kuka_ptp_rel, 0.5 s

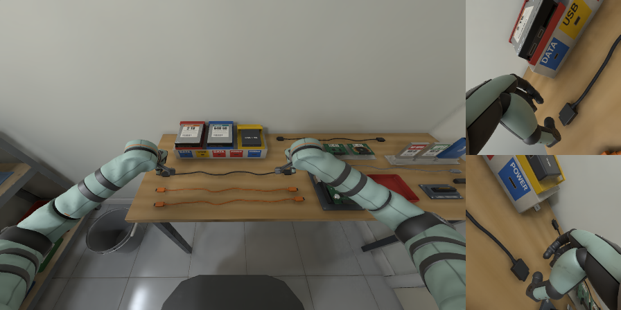R joints 44 46 -37 112 60 -111 81, 528 -224 868, 1 -24 -97, 100 3 0, 15, tips 14 19 90, 14 58 91, 5 36 61. L joints 38 51 -31 114 59 -108 76, 521 272 869, 0 25 -97, -100 0 0, 16, tips 14 -19 90, 14 -58 91, 5 -37 61. Torso joints 226. Base. Head 0 40. Camera 154 0 1348, 67 0 -74, 0 -100 0

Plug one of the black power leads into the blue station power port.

R: PTP_REL {A1 -0.44, A2 -0.26, A3 -0.42, A4 -0.67, A5 -1.29, A6 1.30, A7 -0.58}
R: GRIP(19.8)
L: PTP_REL {A1 -0.43, A2 -0.27, A3 -0.40, A4 -0.54, A5 -1.19, A6 1.14, A7 -0.48}
L: GRIP(20.1)
